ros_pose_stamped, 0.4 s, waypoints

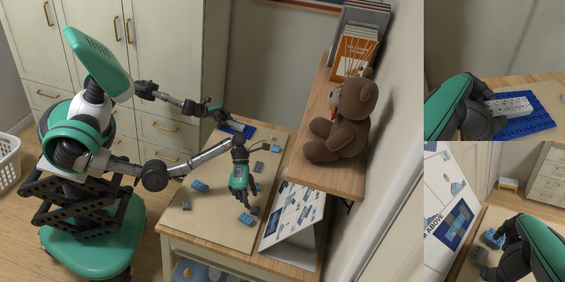R 729 -226 67, 43 -14 -89, -33 -94 -1, 34, tips 15 13 124, 15 80 125, 6 44 74, -10 40 66, -22 39 60. L 634 263 28, 74 -24 -63, -35 -94 -5, 13, tips 19 -28 124, 16 -67 125, 7 -45 62, -10 -43 56, -22 -42 51. Base. Camera 602 -1079 1057, -3 76 -65, 100 7 5
right_pose: {position: {x: 0.7285, y: -0.2260, z: 0.0674}, orientation: {x: 0.959, y: -0.167, z: 0.229, w: 0.033}}
right_gripper: {position: 0.0337}
right_thumb: {thumb_x: 0.0154, thumb_y: 0.0132, thumb_z: 0.1244}
right_index: {index_x: 0.0151, index_y: 0.0802, index_z: 0.1252}
right_middle: {middle_x: 0.0060, middle_y: 0.0437, middle_z: 0.0742}
right_ring: {ring_x: -0.0097, ring_y: 0.0401, ring_z: 0.0659}
right_little: {little_x: -0.0215, little_y: 0.0392, little_z: 0.0598}
left_pose: {position: {x: 0.6343, y: 0.2626, z: 0.0285}, orientation: {x: 0.887, y: -0.169, z: 0.426, w: 0.054}}
left_gripper: {position: 0.0130}
left_thumb: {thumb_x: 0.0195, thumb_y: -0.0281, thumb_z: 0.1235}
left_index: {index_x: 0.0163, index_y: -0.0673, index_z: 0.1255}
left_middle: {middle_x: 0.0066, middle_y: -0.0450, middle_z: 0.0624}
left_ring: {ring_x: -0.0101, ring_y: -0.0429, ring_z: 0.0557}
left_little: {little_x: -0.0218, little_y: -0.0415, little_z: 0.0510}
base: {forward: 0.0000, left: 0.0000, turn_left: 0.000}

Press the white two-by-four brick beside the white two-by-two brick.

right_pose: {position: {x: 0.7334, y: -0.2244, z: 0.0649}, orientation: {x: 0.959, y: -0.167, z: 0.227, w: 0.034}}
right_gripper: {position: 0.0321}
right_thumb: {thumb_x: 0.0154, thumb_y: 0.0161, thumb_z: 0.1244}
right_index: {index_x: 0.0150, index_y: 0.0783, index_z: 0.1252}
right_middle: {middle_x: 0.0060, middle_y: 0.0438, middle_z: 0.0742}
right_little: {little_x: -0.0205, little_y: 0.0392, little_z: 0.0595}
left_pose: {position: {x: 0.6360, y: 0.2633, z: 0.0125}, orientation: {x: 0.894, y: -0.164, z: 0.413, w: 0.057}}
left_gripper: {position: 0.0000}
left_thumb: {thumb_x: 0.0198, thumb_y: -0.0612, thumb_z: 0.1092}
left_index: {index_x: 0.0219, index_y: -0.0310, index_z: 0.1084}
left_middle: {middle_x: 0.0066, middle_y: -0.0450, middle_z: 0.0623}
left_ring: {ring_x: -0.0102, ring_y: -0.0432, ring_z: 0.0555}
left_little: {little_x: -0.0212, little_y: -0.0409, little_z: 0.0511}
